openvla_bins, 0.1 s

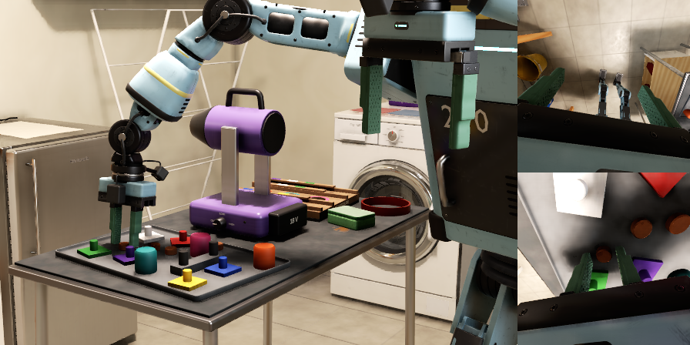R -270 136 1633, -7 99 10, 86 11 -49, 36. L 161 -45 847, -1 98 20, -61 -16 78, 110. Base. Camera 483, 0 -98 -20

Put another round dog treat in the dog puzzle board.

128 128 128 128 128 128 40 128 128 128 128 128 128 255 128 128 128
